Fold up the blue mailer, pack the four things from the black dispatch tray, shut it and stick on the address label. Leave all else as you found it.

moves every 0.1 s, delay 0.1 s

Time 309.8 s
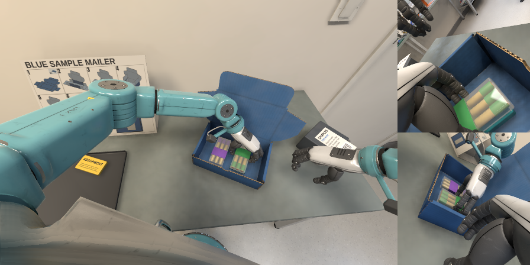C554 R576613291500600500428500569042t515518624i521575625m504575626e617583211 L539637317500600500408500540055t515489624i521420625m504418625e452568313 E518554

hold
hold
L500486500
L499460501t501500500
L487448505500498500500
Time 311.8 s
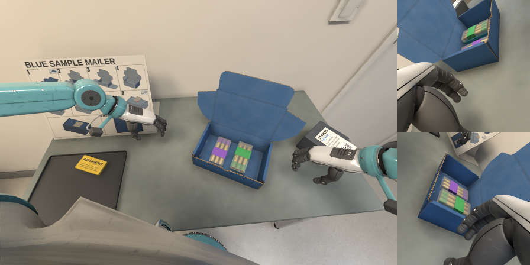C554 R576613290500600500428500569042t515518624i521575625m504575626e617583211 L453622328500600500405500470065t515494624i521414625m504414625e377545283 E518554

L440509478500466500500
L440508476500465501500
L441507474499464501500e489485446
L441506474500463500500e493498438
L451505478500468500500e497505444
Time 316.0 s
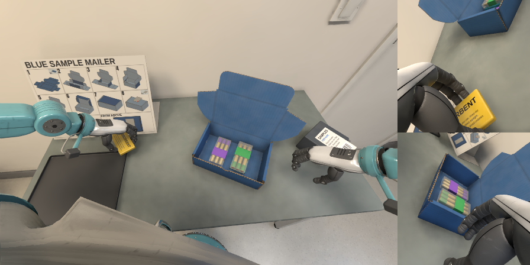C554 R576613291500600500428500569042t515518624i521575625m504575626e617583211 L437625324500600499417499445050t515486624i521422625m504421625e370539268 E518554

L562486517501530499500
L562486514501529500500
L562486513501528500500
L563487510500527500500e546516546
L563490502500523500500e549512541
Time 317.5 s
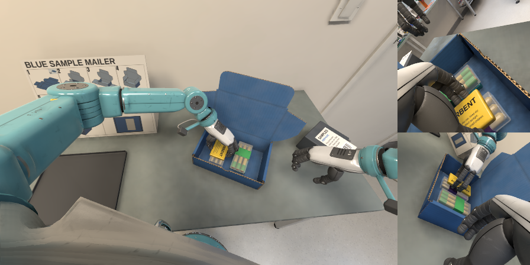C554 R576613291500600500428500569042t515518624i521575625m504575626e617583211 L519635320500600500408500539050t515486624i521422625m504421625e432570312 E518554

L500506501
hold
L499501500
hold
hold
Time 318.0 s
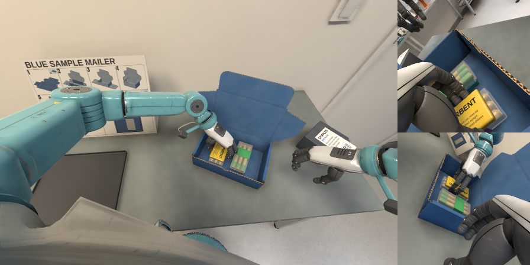C554 R576613291500600500428500569042t515518624i521575625m504575626e617583211 L518637321500600500408500539050t515486624i521422625m504421625e432571312 E518554

Lt502485498i499510499m501506499
Lt501495500i500503500m500502500
Lt500501500i500499500m500499500
Li500499500
Lt500502500i500498500m500498500
Lt500502500i500498500m500497500
Lt500505500i500494500m500494500
Lt500505500i500494500m500494500
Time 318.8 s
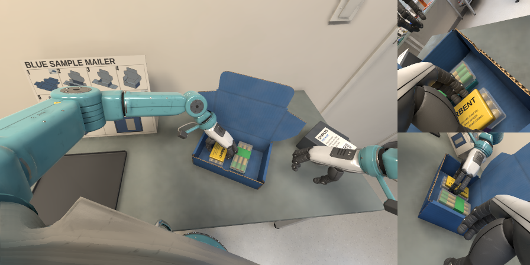C554 R576613291500600500428500569042t515518624i521575625m504575626e617583211 L518637321500600500408500539056t516489625i521419625m504418626e432571312 E518554

Lm500496500
hold
hold
Lt499500500
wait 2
R500498500 L500498500
R500492500e502488499 L500492500e500502493
R500484500e503477498 L500484500e501500488
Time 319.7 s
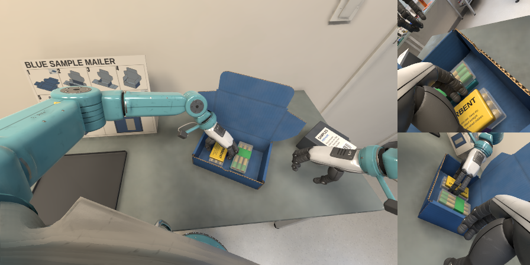C554 R576613291500600500428500569042t515518624i521575625m504575626e618581211 L518636321500600500408500539065t515494625i521413625m504413625e432571311 E518554

R500477499e502472499 L500477499e502494487
R500474499e502473500 L500473499e502491488
R500475500e501474500 L500475501e502489490
R500478501e500477499 L500479501e503487491
R500481500e499478499 L500481500e503486492
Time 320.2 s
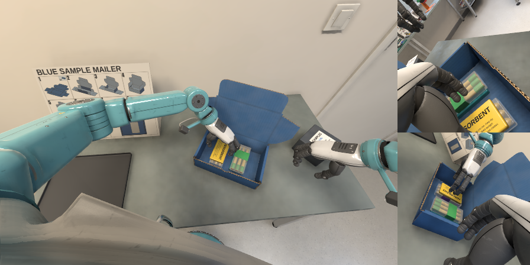C554 R577611294500600500428500569042t515518624i521575625m504575626e620580214 L519635324500600500408500539065t515493625i521413625m504413625e433578309 E518554

R500480500e499478499 L500480499e503486492
R500479500e499477499 L500480500e503486492
R500479500e499477499 L500479500e504485492
R500480500e499477499 L501480500e505486491
R500483500e499478499 L500484500e505487490
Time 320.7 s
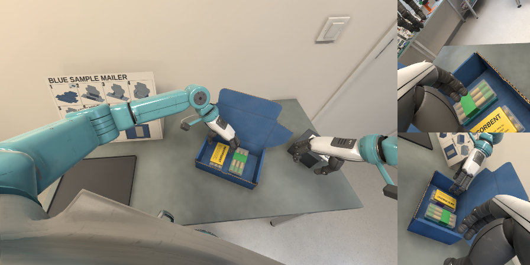C554 R578611297500600500428500569042t515518624i521575625m504575626e620579217 L520635327500600500408500539065t515493625i521413625m504413625e436581308 E518554

R500490501e499482498 L500490500e506492491
Le504499493
hold
R500500500
hold
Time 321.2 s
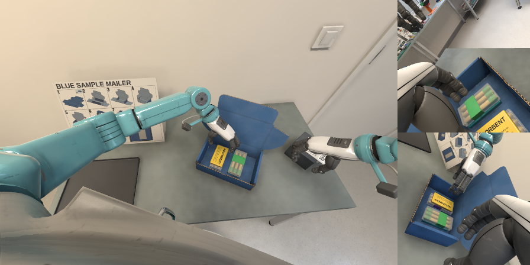C554 R579614298500600499428500569042t515518624i521575625m504575626e620579218 L521638328500600500408500539065t515493625i521413625m504413625e439585305 E518554

hold
B502502497
B509510486
B517520473
B522524467
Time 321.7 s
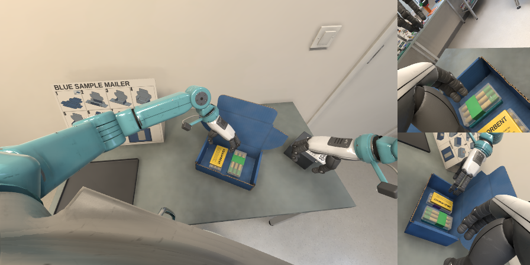C554 R578614299500600500428500569042t515518624i521575625m504575626e620579219 L521637329500600500408500539065t515493625i521413625m504413625e438585306 E518554

B519521472
B510511485
hold
hold
hold
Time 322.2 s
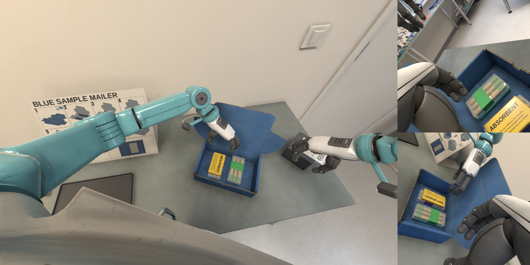C554 R579614298500600500428500569042t515518624i521575625m504575626e620579217 L521637328500600500408500539065t515493625i521413625m504413625e439585305 E518554

hold
hold
hold
E498500
E484498
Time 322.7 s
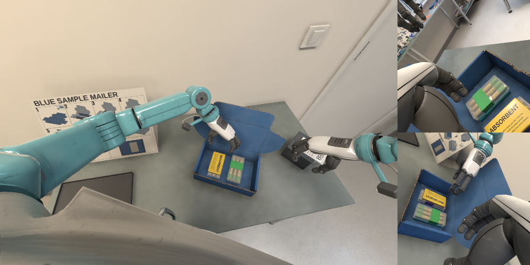C554 R579614298500600500428500569042t515518624i521575625m504575626e620579218 L521637328500600500408500539065t515493625i521413625m504413625e439585306 E518554

E457496
E432494
E421493
E432494
hold
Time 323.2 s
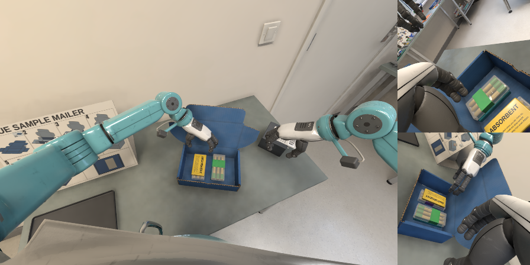C553 R559614315500600500413500550042t515518624i521575625m504575626e619579246 L496638330500600500401500516065t515493625i521413625m504413625e422586288 E504553

hold
hold
hold
hold
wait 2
R487508500502485509500t500498500i500502500m500503500 L477487491500496496500t500496500i500504500m500505500
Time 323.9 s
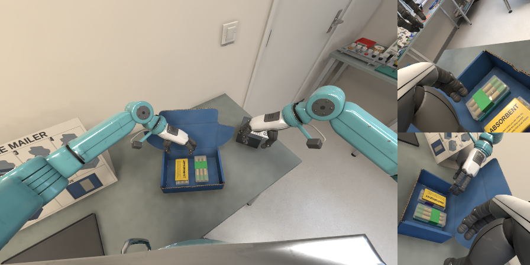C552 R546615322500600500407500537042t515518624i521575625m504575626e615579263 L481638328500600500400500502065t515493625i521413625m504413625e413586276 E496552

R476514501504470517500 L455475481501493491500t500490500i500505500
R476509507507465520500 L443470477501492489500t500496500m500505500
R483499517510464520500 L445469479501494489500t500496500i500505500m500505500
R491491526512464520500 L452467491504504485500t500497500i500505500m500505500
R495487531512467519500 L461468504508515482500t500498500i500501500m500501500
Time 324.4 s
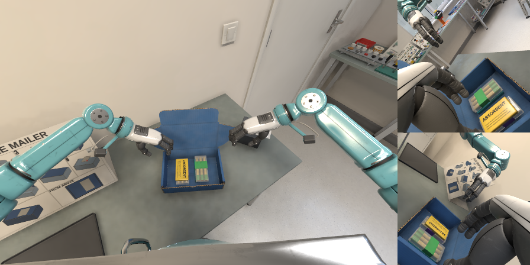C552 R536617327468595502407469482046t515517624i521577625m504578626e601586274 L459624320517599504402517493053t515487625i521419626m504420626e389582258 E496552

R496491532510475514500 L476476514509519484500t501491499i500505499m500503499
R495499530507483509500 L490485518508519488500t500501500i500501500m500501500
R496503528505488506500 L498489518508519490500t500495499i500505499m500504499
R497503525504490504500 L499491519508517491500t500502500i500499500m501500500
R498502516503494502500 L499497522506513493500
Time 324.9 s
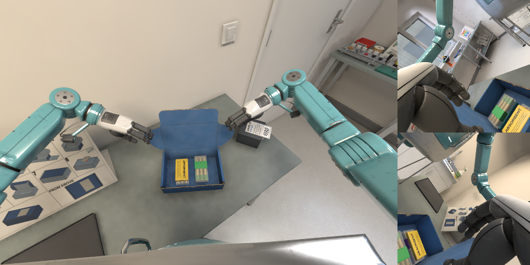C552 R532614343447585499430455444046t515516624i521577625m504578626e581576294 L451614327543590508413539529043t515482624i521424625m504424625e395581268 E496552

R499502508 L500502525504510495500m500499501
R500503504 L501504527504509496500
R501502503 L501504526504508497500
L501503516502505499500
L500501506501502500500
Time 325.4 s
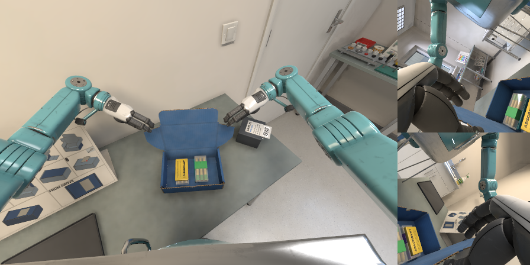C552 R531615346446584498432456441046t515516624i521577625m504578626e577573297 L451614339553585506423544547046t515483624i521422625m504423626e409574282 E496552

L499501501
hold
R499502501 L501502500
R497511501499501500500 L503511501499498500500
R494521500499502500500 L504522501
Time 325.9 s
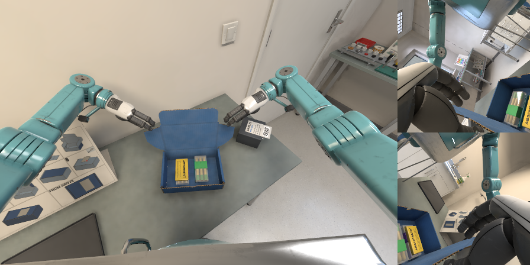C552 R531615347447584499432456441046t515516624i521577625m504578626e577573297 L451615341553585506424544548046t515483624i521422625m504423626e412572285 E496552

R494523500499502500500 L505523501500498500500
R496519501 L504518501500498501500
R496516502500501500500 L503516501
R496514500500502499500e478486509 L503514502499498500500
R498510501499504499500e503508496 L502509501499496500500
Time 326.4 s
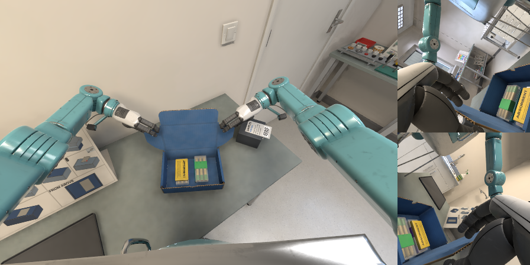C552 R529625347446584499431455444046t515516624i521577625m504578626e567570300 L454625341553585507423544545046t515483624i521422625m504423626e418573287 E496552

R500503500499506499500e528529482 L501503499499494500500
R501500497499507499500 L500500498499493500500
R500498497499508500500 L500498498499493500500
R500500498498507501500 L500500498498493500500
R500500499498507501500 L500500499498493500500
